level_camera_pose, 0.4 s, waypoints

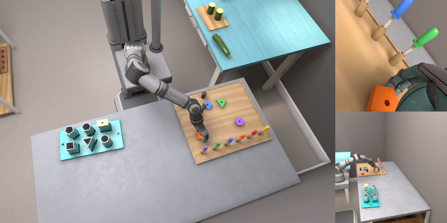R 234 1144 377, 0 100 0, 52 0 -85, 40, tips 13 14 105, 21 66 105, 5 66 105. Base. Camera 1988, 4 91 41, 100 -4 0
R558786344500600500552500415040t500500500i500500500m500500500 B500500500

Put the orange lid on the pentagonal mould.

R554780344500600500552500414025t504537487i497479495m500481494 B500499500
